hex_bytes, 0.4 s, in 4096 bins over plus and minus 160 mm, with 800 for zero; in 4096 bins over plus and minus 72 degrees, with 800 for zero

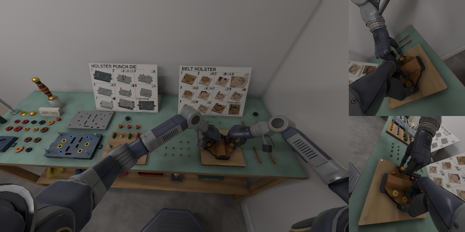R 295 594 339, 0 100 0, -89 0 46, 8, tips 14 30 124, 16 62 125, 6 44 70, -10 40 62, -21 40 56. L 176 589 334, -1 100 0, -100 -1 -7, 7, tips 17 -31 124, 16 -63 125, 7 -44 71, -10 -40 63, -21 -39 56. Base. Head 3 48. Camera 639, 0 74 67, 100 0 0

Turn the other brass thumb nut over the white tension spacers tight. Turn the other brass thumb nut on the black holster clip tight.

7FB7F97FC805809343FFF81C8697EA80F7A47EC80180B80C80180881280680280C8028028038077FC341FFF7EF79D7E780B8467EA7FE8018048018028017FC7F480A800800800800800
